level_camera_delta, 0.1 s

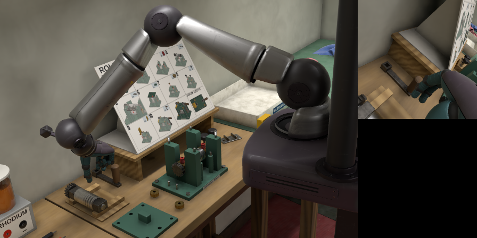R -287 686 1145, -9 99 12, 39 -7 92, 47, tips 15 16 125, 24 77 126, 6 78 125, -10 40 66, -21 39 60. Camera 798, -3 42 91, 100 6 0

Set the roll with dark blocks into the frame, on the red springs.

R474512489492527489499t500500500r500501500l500501499
